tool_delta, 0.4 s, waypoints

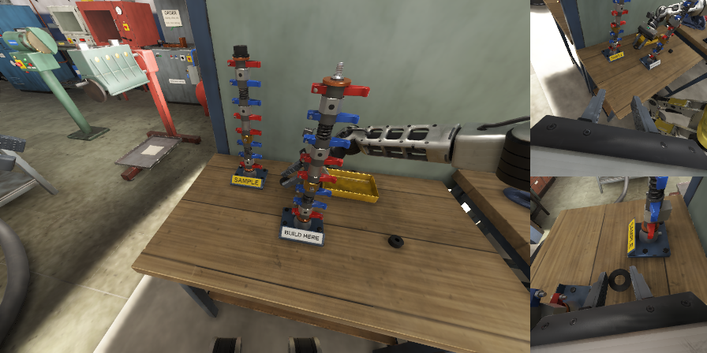R 66 372 407, -76 65 -1, -2 -1 100, 38. L -373 143 213, 63 64 44, 57 0 -82, 46. Base. Head 0 42. Camera 447, 0 66 75, 100 0 0

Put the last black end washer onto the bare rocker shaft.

R610520377492501506491 L500500500 B500500500 E500499
